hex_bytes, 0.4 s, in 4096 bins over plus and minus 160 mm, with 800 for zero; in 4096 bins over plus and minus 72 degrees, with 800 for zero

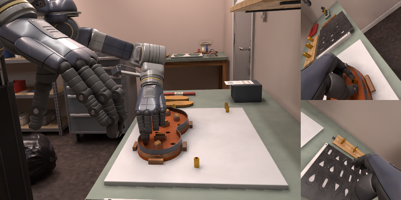R -105 117 365, 0 100 0, 98 0 -20, 96, tips 15 -12 123, 21 106 124, 4 106 125, -13 107 122, -28 104 102. L -28 285 719, -2 100 -3, 10 3 99, 5, tips 15 -33 124, 16 -59 126, 7 -46 62, -10 -43 56, -22 -42 51. Base. Camera 331, -1 24 97, 100 6 0

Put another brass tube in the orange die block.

8008008008008008000008008008008008008008008008008008008008008008006F671D6B9800800800E437FE8268007F47D380180181183F80581485A7F480482C800800800
